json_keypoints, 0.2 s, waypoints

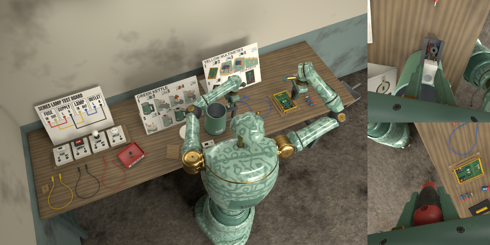R 351 -389 418, 0 0 -100, 100 -2 0, 32. L 486 -75 225, 0 1 -100, -98 -18 0, 21. Base. Camera -588 352 1862, 52 -6 -85, -17 -99 -3
{"right": {"points": [350.4, -389.0, 538.4, 324.6, -388.6, 418.4, 376.6, -389.9, 418.5]}, "left": {"points": [487.0, -75.3, 344.9, 466.4, -78.3, 224.9, 506.4, -71.0, 224.8]}, "base": [0.0, 0.0, 0.000]}

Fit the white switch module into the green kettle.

{"right": {"points": [350.2, -388.8, 538.8, 340.4, -388.9, 418.8, 360.4, -389.4, 418.8]}, "left": {"points": [486.8, -74.7, 330.3, 476.5, -75.9, 210.4, 496.2, -72.3, 210.3]}}
